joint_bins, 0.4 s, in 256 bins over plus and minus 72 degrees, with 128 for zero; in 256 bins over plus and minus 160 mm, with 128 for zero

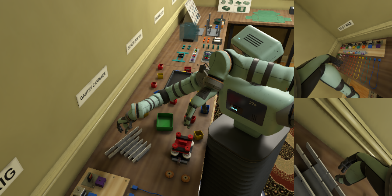R joints 26 50 -3 104 67 -139 133, 485 -470 82, 1 0 -100, 30 -95 0, 16, tips 13 25 105, 20 54 106, 5 53 105. L joints 145 45 -90 91 132 -100 107, 468 -10 464, 0 0 -100, -100 0 0, 81, tips 13 10 103, 18 -89 104, 3 -90 105. Torso joints 216. Base. Camera 966 334 985, -51 -62 -59, -75 66 -4

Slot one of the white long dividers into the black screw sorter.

130 122 127 120 126 120 142 50 128 128 128 128 128 128 128 128 128 128 128 128 128 128 128 128 255 128 128 128 128 128 128 128 128 128 128 128 128 128
